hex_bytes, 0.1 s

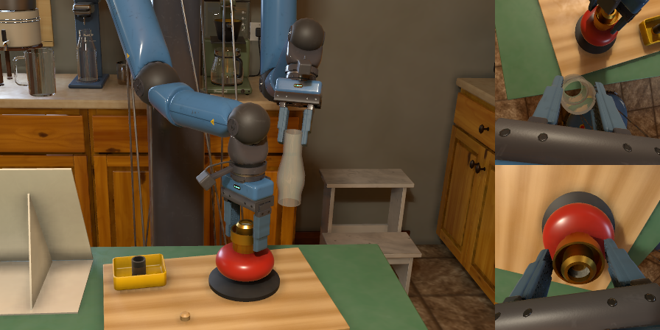R 13 529 1031, 1 100 0, -66 0 75, 69. L 107 386 1201, -11 89 -44, -97 0 24, 39. Base. Camera 643, 1 35 94, 100 -3 0

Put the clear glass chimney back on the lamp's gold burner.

8008008008008008007EB800800800800800800AF3800800800
